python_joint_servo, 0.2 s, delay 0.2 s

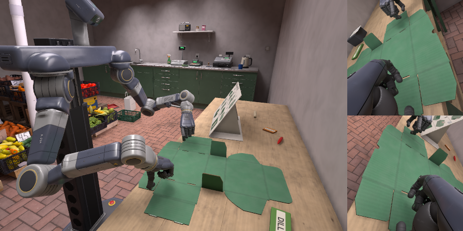R joints 60 40 -67 94 73 -86 -57, 447 -171 34, 2 6 -100, 25 97 7, 31, tips 16 15 107, 16 78 108, 6 44 74, -10 40 66, -21 39 59. L joints 61 39 -66 94 73 -87 -58, 446 182 35, 3 -7 -100, -27 96 -7, 30, tips 16 -16 107, 16 -78 107, 6 -44 74, -10 -40 66, -21 -39 60. Torso joints 561. Base. Camera 672 -700 503, -29 89 -34, 95 31 1
right.servo_j([1.047, 0.696, -1.166, 1.647, 1.274, -1.495, -0.987])
right.gripper.move(0.031)
right.move_thumb(0.016, 0.015, 0.107)
right.move_index(0.016, 0.078, 0.108)
right.move_middle(0.006, 0.044, 0.074)
right.move_ring(-0.010, 0.040, 0.066)
right.move_little(-0.021, 0.039, 0.059)
left.servo_j([1.069, 0.684, -1.144, 1.646, 1.272, -1.516, -1.005])
left.gripper.move(0.030)
left.move_thumb(0.016, -0.016, 0.107)
left.move_index(0.016, -0.078, 0.107)
left.move_middle(0.006, -0.044, 0.074)
left.move_ring(-0.010, -0.040, 0.066)
left.move_little(-0.021, -0.039, 0.060)
torso.move(0.561)
base.move(0.000, 0.000, 0.000)

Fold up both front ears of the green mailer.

right.servo_j([1.170, 0.605, -1.233, 1.713, 1.226, -1.528, -1.030])
right.move_index(0.016, 0.079, 0.108)
right.move_ring(-0.010, 0.040, 0.065)
left.servo_j([1.196, 0.590, -1.211, 1.714, 1.222, -1.551, -1.051])
left.move_thumb(0.015, -0.015, 0.107)
left.move_ring(-0.010, -0.041, 0.066)
left.move_little(-0.021, -0.039, 0.059)
